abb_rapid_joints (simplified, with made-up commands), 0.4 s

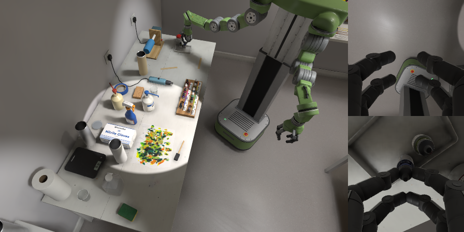R joints 89 46 4 36 148 104 149, 87 -775 62, 0 0 -100, -3 -100 0, 11, tips 18 -14 146, 18 13 146, -18 5 143, -18 -5 143. L joints 23 19 80 11 55 -142 145, 559 393 291, 1 0 -100, 39 -92 0, 28, tips 19 22 146, 18 -22 146, -18 -22 146, -18 22 147. Torso joints 741. Base. Camera 1414 376 1328, -41 -40 -82, -71 70 1
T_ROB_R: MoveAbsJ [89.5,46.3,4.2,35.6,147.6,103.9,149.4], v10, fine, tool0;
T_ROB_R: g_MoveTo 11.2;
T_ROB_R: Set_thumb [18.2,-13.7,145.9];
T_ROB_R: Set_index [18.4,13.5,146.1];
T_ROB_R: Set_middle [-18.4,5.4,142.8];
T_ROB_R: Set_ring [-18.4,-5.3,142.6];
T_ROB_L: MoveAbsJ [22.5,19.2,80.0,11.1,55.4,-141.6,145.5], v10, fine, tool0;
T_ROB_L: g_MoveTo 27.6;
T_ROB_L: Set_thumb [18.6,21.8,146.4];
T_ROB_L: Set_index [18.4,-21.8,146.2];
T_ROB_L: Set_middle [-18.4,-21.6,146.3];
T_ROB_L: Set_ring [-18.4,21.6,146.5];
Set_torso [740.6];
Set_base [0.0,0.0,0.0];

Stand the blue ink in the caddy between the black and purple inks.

T_ROB_R: MoveAbsJ [89.2,41.1,11.7,41.2,142.0,115.0,143.5], v100, fine, tool0;
T_ROB_R: g_MoveTo 0.1;
T_ROB_R: Set_thumb [18.2,0.8,139.9];
T_ROB_R: Set_index [18.4,-9.0,135.6];
T_ROB_R: Set_middle [-18.4,-6.6,136.8];
T_ROB_R: Set_ring [-18.4,7.3,136.5];
T_ROB_L: MoveAbsJ [22.6,19.3,80.0,11.1,55.4,-141.5,145.4], v10, fine, tool0;
T_ROB_L: g_MoveTo 28.0;
T_ROB_L: Set_thumb [18.6,21.9,146.4];
T_ROB_L: Set_index [18.4,-22.6,146.2];
T_ROB_L: Set_middle [-18.4,-21.1,146.2];
T_ROB_L: Set_ring [-18.4,21.4,146.7];
Set_base [0.0,0.1,0.0];
